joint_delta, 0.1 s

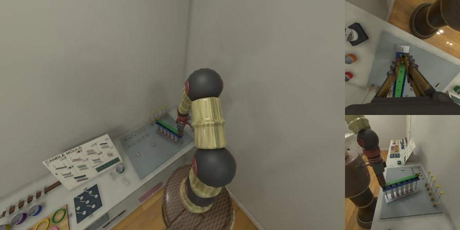R joints 31 6 41 107 0 26 -58, 410 -228 215, 0 0 -100, -45 89 0, 15. Torso joints 429. Base. Camera 41 142 1057, 52 -39 -76, -60 -80 0

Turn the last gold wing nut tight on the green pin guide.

R499499500501500501821494 B500500500
